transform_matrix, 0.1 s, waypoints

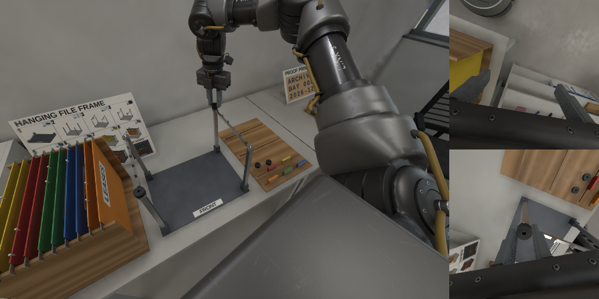R 597 -380 278, 0 0 -100, -89 -45 0, 26. L 408 442 303, 0 0 -100, 0 100 0, 110. Base. Head -38 47. Camera 113 -49 642, 54 -42 -73, -62 -79 0
right matrix: 0.447 -0.894 0.001 0.597 -0.894 -0.447 0.001 -0.380 0.000 -0.002 -1.000 0.278; gripper: 0.026
left matrix: -1.000 -0.001 0.000 0.408 -0.001 1.000 0.000 0.442 0.000 0.000 -1.000 0.303; gripper: 0.110
base: 0.000 0.000 0.000
head: -0.664 0.820

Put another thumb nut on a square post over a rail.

right matrix: -0.035 -0.999 -0.002 0.597 -0.999 0.035 -0.002 -0.380 0.002 0.002 -1.000 0.278; gripper: 0.000
left matrix: -1.000 -0.001 0.000 0.408 -0.001 1.000 0.000 0.442 0.000 0.000 -1.000 0.302
base: 0.000 0.000 -0.001
head: -0.655 0.821
